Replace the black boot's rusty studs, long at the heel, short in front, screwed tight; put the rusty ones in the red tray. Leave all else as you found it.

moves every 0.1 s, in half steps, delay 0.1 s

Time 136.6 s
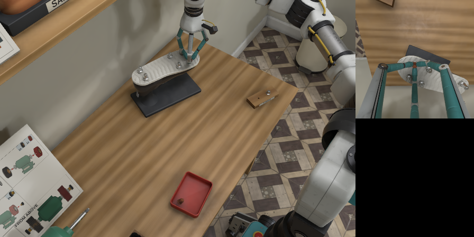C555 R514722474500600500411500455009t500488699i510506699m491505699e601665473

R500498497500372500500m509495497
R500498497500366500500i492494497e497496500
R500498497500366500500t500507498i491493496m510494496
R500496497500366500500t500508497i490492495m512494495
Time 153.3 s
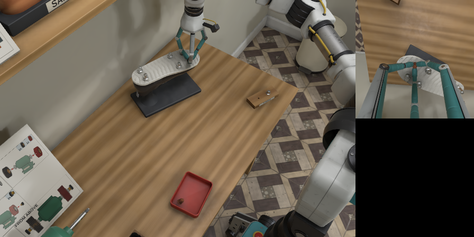C555 R514722474500600500418500442008t500489699i509506699m491505699e601665473

R499496496500366500500
R499496496500364500500
R500496497501364502500
R500496497501364502500e501498502
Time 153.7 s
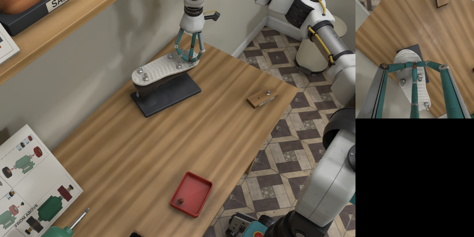C555 R514722474501600500484500401008t500489699i510506699m491505699e601666473

R500496497500366500500
R500496497500366500500i489492495
R500496497500364500500
R500496497500364500500
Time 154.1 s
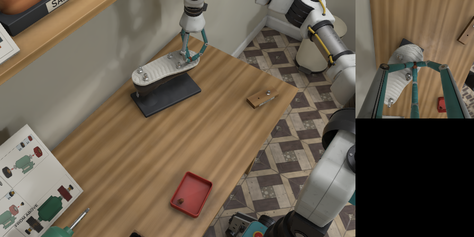C555 R514722474500600500560500420008t500490699i510506699m491506699e601665473

R500498497500364500500
R500498497500366500500
R500496497500366500500
R500496497500364500500
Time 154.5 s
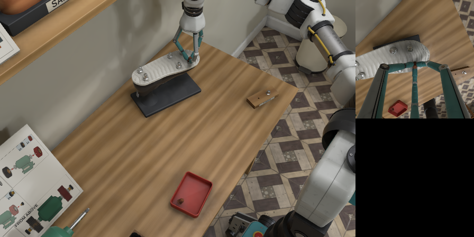C555 R514722474500600500599500489008t500490699i509506699m491506699e601666473

R500498497500364500500e500496500
R500498497498364501500
R500496497498364501500i490491495m512494495
R500498497500364500500
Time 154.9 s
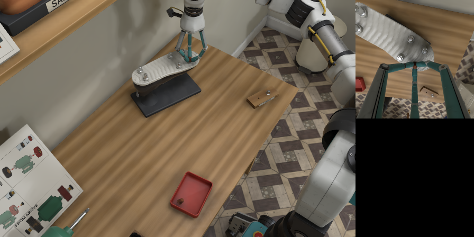C555 R514722474500600500576500564008t500490699i509506699m491505699e601665473

R500498497500364500500
R500498497500366500500
R499498498500366500500
R499496498500364500500
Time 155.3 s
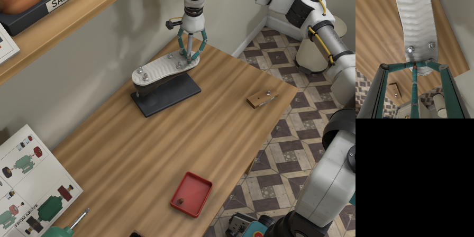C555 R514722474500600500506500600008t500490699i509506699m491505699e601665473

R499496498500364500500
R500498497500364500500
R500498497500390500500
R500498497500432500500
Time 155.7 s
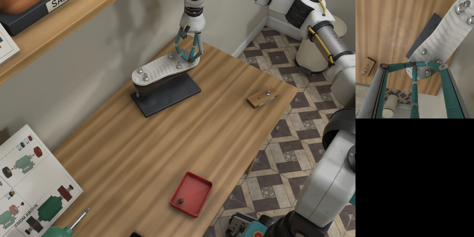C555 R514722474500600500432500573008t500490700i509505699m491505699e601666473

hold
hold
hold
hold
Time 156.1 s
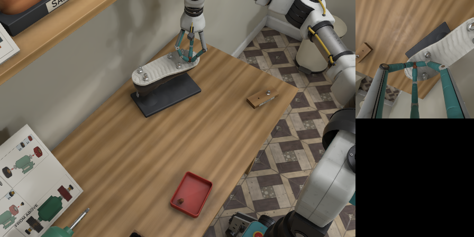C555 R514722474501600500419500558008t500490700i510505699m491505699e601666473

hold
hold
R498498497
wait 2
Rt500507498i492494497m509496497
Rt500503499i497498499m503499499
Rt500499500i501500500m499500500
Rt500499500i501501500m499501500
Rt500498500i502501500m499501500
Rt500498500i502501500m498502500
Rt500497500i503502500m497502500
Rt500497500i502501500m498501500
Rt500498500
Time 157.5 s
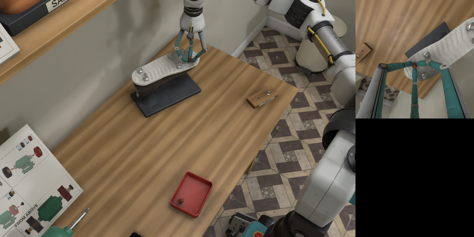C555 R513722474500600500419500558016t500485700i512507699m487507699e601666473

hold
R500496497500506500500m499501500
R500496497500544500500i501501500
R500496497500588500500e500496500
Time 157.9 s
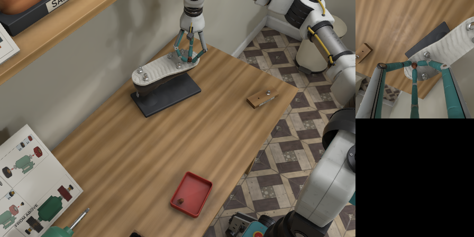C555 R513722474500600500420500561019t500483700i513508699m486508699e601666473

R500498497500620500500
R500496497501632502500
R500498497501634502500
R500498497500634500500
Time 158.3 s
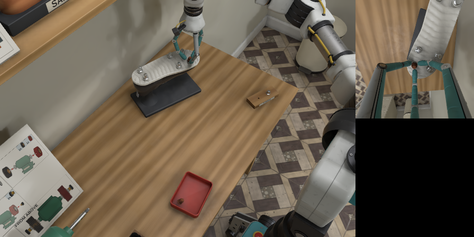C555 R513722474500600500477500597020t500483700i514508699m486509699e601665473

R500498497500634500500
R500498497500636500500
R500496497502636499500
R502496496500636500500
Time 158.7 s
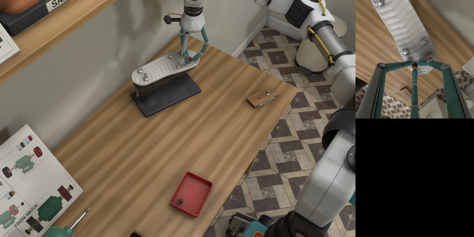C555 R513722474500600500554500584020t500483700i514508699m486509699e601666473

R499496496500634500500e500496500
R500498497500636500500
R500496497502636499500
R500498497502636499500
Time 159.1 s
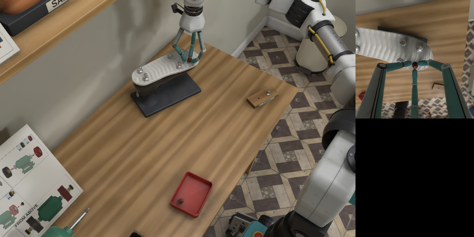C555 R513722474500600499598500518020t500483700i514508699m486509699e601665473

R500496497502634499500
R500498497500634500500
R502498496500636500500
R500498497500636500500
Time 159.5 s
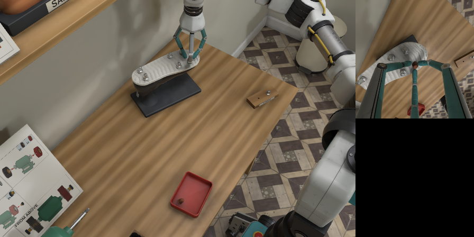C555 R513722474500600500581500442020t500483700i514508699m486509699e601665473

R500496497502636499500
R500496497502634499500
R499496496502634499500e502494499
R499498496500636500500
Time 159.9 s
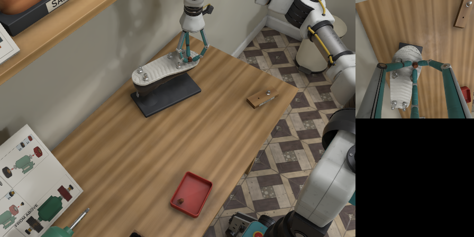C555 R513722474500600500513500401020t500483700i514508699m486509699e601665473

R500496497500636500500
R500498497500636500500
R500498497500636500500
R502496496500628500500
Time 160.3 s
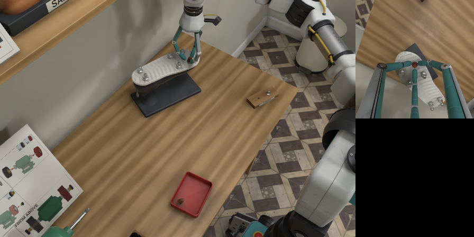C555 R513722474500600500437500422020t500483700i514508699m486509699e601665473

R502496496500590500500
hold
R500498497500516500500
hold
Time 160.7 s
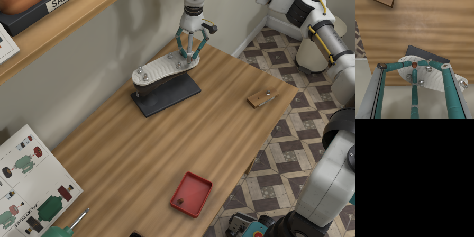C555 R513722474500600500408500461020t500483700i514508699m486509699e601665473

hold
hold
Rt500506499i496498500m504497500
hold
Rt500506500m504498500
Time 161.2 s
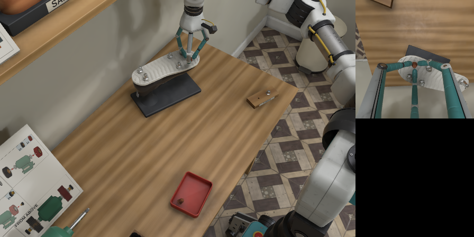C555 R513722474500600500407500462016t500486700i513508699m487507699e601665473

Rt500499500i496498500m504498500
Rt500499500i496498500m504498500
Ri501500500m504497500
Rt500504499i497498499m503498499
Rt500509497i492495496m508496496
Ri490495496
hold
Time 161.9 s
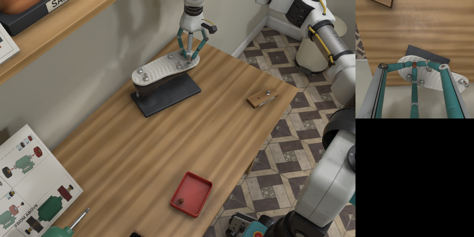C555 R513722474500600500407500462009t500488699i510506699m492505699e601665473

R500496497502476499500t500507498i492495497m508496497
R500496497500436500500
R500496497500400500500i492495497
R500496497500380500500
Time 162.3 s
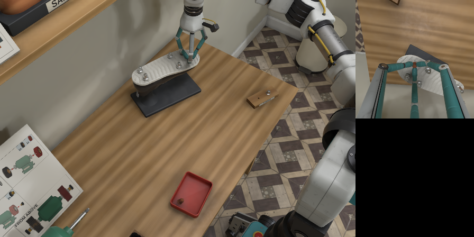C555 R513722474500600500418500443009t500488699i509506699m492505699e601665473

R500496497501374502500t500507498i491494497m509496497
R500496497501372502500t500508498i490493496m511494496
R500496497500370500500t500509497i488492495m512494495
R500496497500370500500m512493495
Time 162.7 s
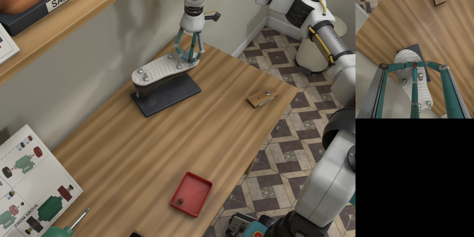C555 R514722474500600500479500402009t500489699i509507699m492505699e601665473

R499496498500370500500i488491495
R499496498500372500500e497496500
R499496498500372500500
R499496498501372502500
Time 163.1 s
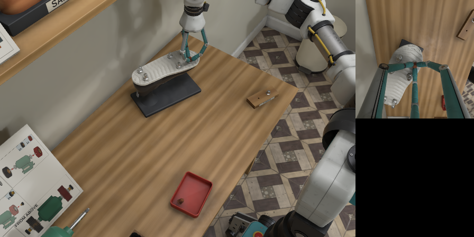C555 R514722474501600500553499415008t500490699i509507699m492506699e601665473

R500496497501372502500
R499496498501372502500
R499496498500370500500t500507498m513494495
R499496498500370500500
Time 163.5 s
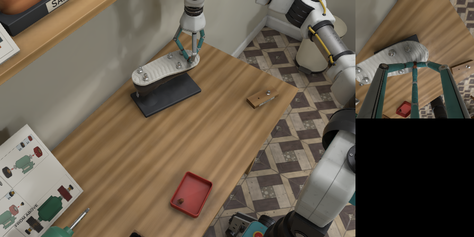C555 R514722474500600500597500476008t500490699i508507699m491506699e601665473

R499494498500370500500
R499494498500372500500
R499496498500372500500
R498496497498372501500
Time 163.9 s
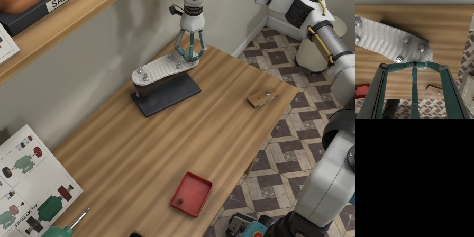C555 R514722474501600500586499551008t500489699i508507699m491505700e601665473

R498494497498372501500i490491495m514496494e504494499
R498494497498372501500
R498494497501370502500
R498494497501370502500
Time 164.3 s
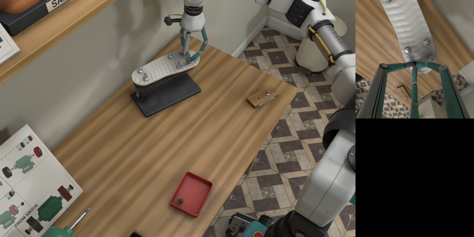C555 R514722474501600500527500596009t500489699i508507699m491506699e601665472

R498494497501370502500
R498494497500372500500t500508497i491491496m516496495
R498494497500394500500
R499496496500436500500
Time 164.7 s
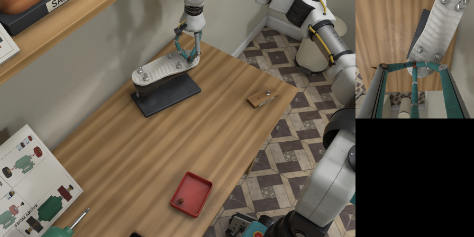C555 R514721474500600500452500588008t500488699i509505699m492506699e601665473

R499498496500472500500t500509497i488494495m513495495
hold
hold
hold
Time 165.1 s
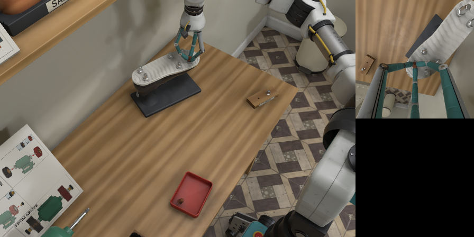C555 R514721474500600500436500577008t500488699i509505699m493506699e601665473

hold
R499494496
R498490497
R498488497
R499488496i487495495m511494495
R502490496
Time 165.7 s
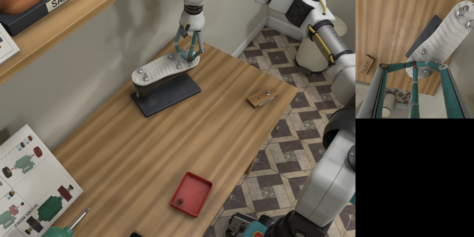C555 R513720474500600500436500577008t500489699i510506699m493506699e601664472

R502490496
hold
R500494497
hold
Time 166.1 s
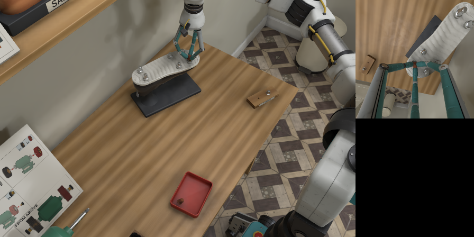C555 R513719474500600500436500577008t500489699i509506699m492506699e601664472

R500496497
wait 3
R498480491500502503500
R496464478499502506500
R487460447501508514500
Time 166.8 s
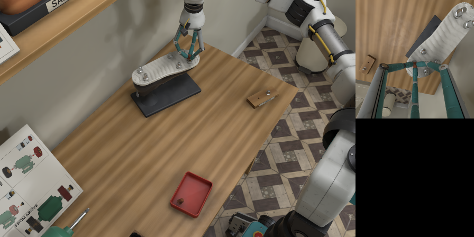C555 R513718474500600500436500577008t500489699i509506699m492506699e601664472

R478472416501512524500i486495494m512493495
R470486389502516532500
R465494376501518537500
R461498368501520537500
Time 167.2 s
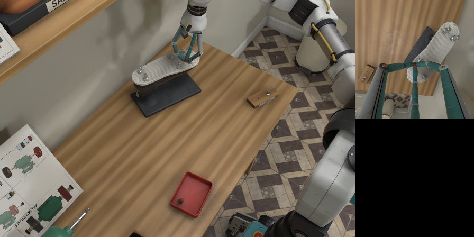C555 R509713462488599501442492581008t500489699i509507699m492506699e603663473

R462500365501520540500e507510502
R460500364501520540500
R462500365501520540500
R462500365499520538500
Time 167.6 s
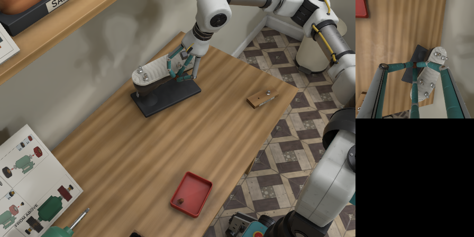C555 R501713440466594505455479587008t500489699i509507699m492506699e604665473

R463504364499520538500t500505498i491496497m508496497
R466508362501518537500
R475516363501518534500m509496497
R491532368499514528500t500505499
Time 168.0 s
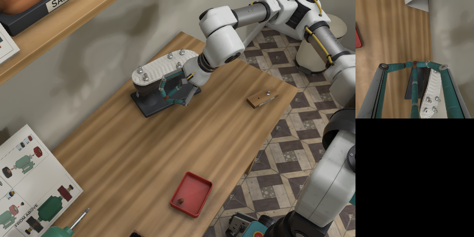C555 R494714418446584511472470591009t500489699i509507699m491506699e595665471

R509548374499510521500
R528564385500506513500
R540574391
R547580398
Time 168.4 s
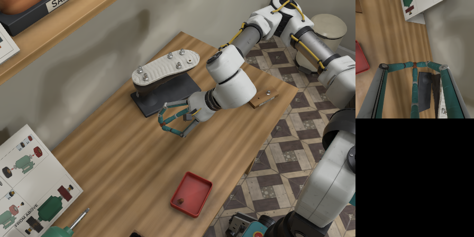C555 R493721396436575515483467593009t500489699i509507699m491506699e579668464

R550582401
R551580402
R552580404
R550576408500500500500e424536428
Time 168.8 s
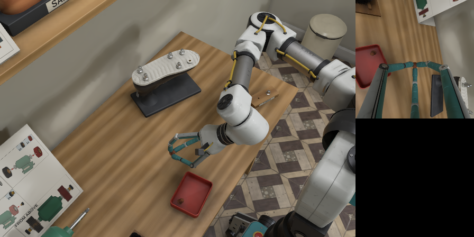C555 R502735379435575516484467593009t500489699i509507699m491506699e566676455

R546570416e423500423
R534554433e435474432
R526540452e454482447
R515522473
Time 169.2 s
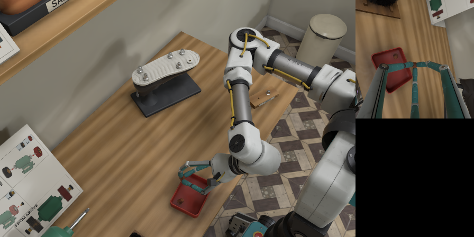C555 R510747365435574515484467593009t500489699i509507699m491506699e552679441

hold
Ri491495496m510497496
hold
hold
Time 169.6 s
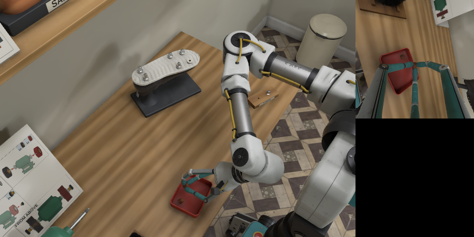C555 R512750362435574515484467593009t500489699i509507699m491506699e549679437

R500504497
R500510497
R500514497
R500514497
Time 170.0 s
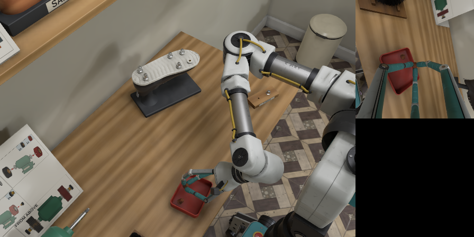C555 R512751362435575515484467593009t500489699i509507699m492506699e549679437

R500514497t500506498i490495497m510496497
R500516497
R500516497i489495496m511496496
R500516497m511495496
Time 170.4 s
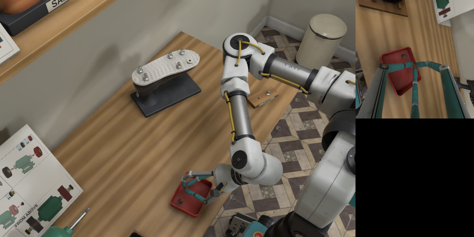C555 R512754362435575515484467593009t500489699i509507699m492506699e549681437

R502514496500502500500t500507498
R502514496
R500514497m512495496
R500516497i488494496
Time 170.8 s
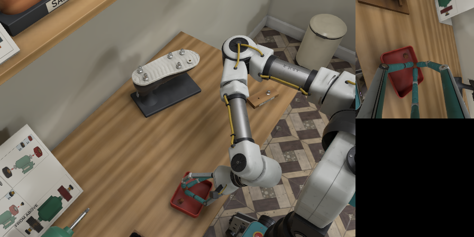C555 R512757362435575516485467593009t500489699i509507699m492506699e548683436

R500516497
R500516497
R500514497
R502514499501500502500
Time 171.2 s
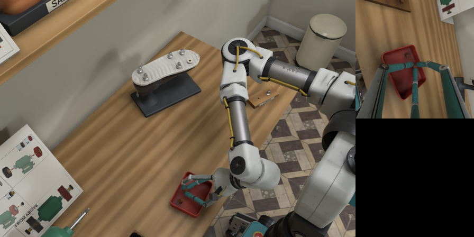C555 R512760362435575516485467593009t500489699i509507699m492506699e549684436

hold
R500504497
hold
hold
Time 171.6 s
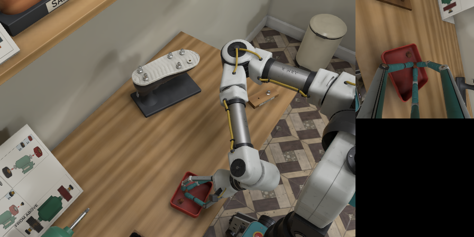C555 R512762362435574516485466593009t500489699i509507699m492506699e548686436

Rt500503499i494497498m506497498
Rt500499500i500500501m500500501
Ri501500500m499501500
Rt500498500i501501500m499501500
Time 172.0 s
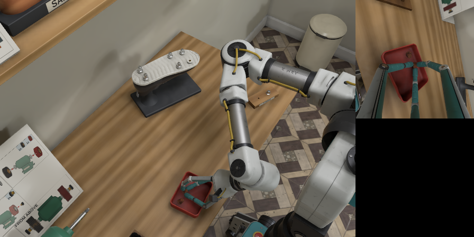C555 R512762362435574516485466593011t500488699i510508700m491507700e548686435

Rt500498500i502501499m498501499
Rt500497500
Rt500497500i503501500m496502500
Rm497501500
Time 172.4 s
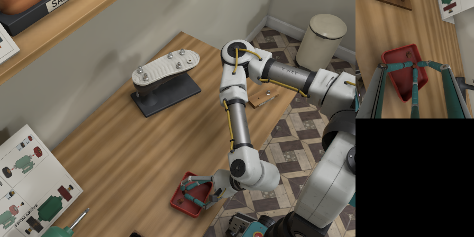C555 R512762362435574516485466593016t500485699i512509699m489508699e548686435

Ri502500500
Rt500499500
Ri501499500
Rm499499500
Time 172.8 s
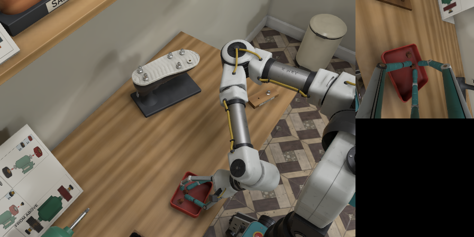C555 R512762362435574516485466593020t500484699i514509699m486509700e548686435

hold
hold
R500496497t500499500m499501500
R500480497t500496500i504502500m496503500
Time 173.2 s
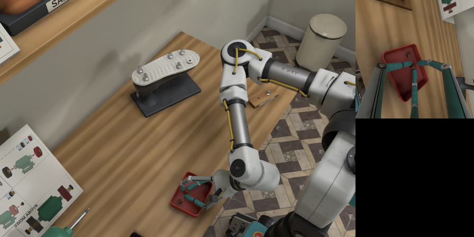C555 R512762362435574516485466593020t500483699i514508699m486508700e548686435

R501458502499500498500e501454504
R500436520497502492500i503502500e514416525
R501424544496504485500m499500500e539404553
R503438579490508475500
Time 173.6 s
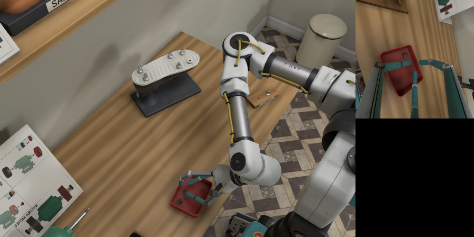C555 R512755364437576516485467593029t500479699i518510700m482511700e549679437

R505460608487512467500e620464619
R505480625483514462500e641488624
R512488630485512461500
R524490626485510464500
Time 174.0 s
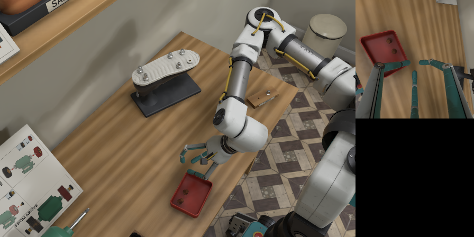C555 R514749382454588514486477596029t500479699i518510700m482510700e565670454

R539488622487510467500
R554490615489508473500
R567492610492508476500
R577494602493506481500
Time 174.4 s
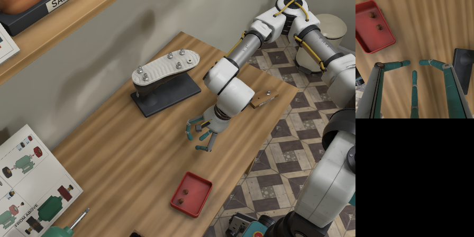C555 R522748404472596509488487598029t500479699i518510700m482510700e589669469

R584492599494506482500
R589492595495506484500
R593492590496504485500e642498514
R596494588496504488500e644498503
